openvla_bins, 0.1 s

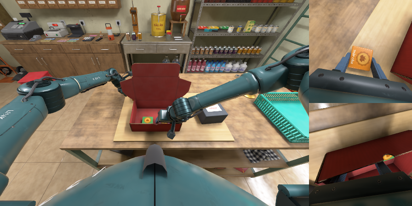R 54 98 557, -21 38 90, -98 -8 -19, 72. L -134 -52 722, 48 47 74, 32 69 -65, 57. Base. Head 0 46. Camera 516, 0 -69 -72

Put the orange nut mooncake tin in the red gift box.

128 120 120 128 128 128 167 126 121 119 128 128 128 111 128 128 128 128 128
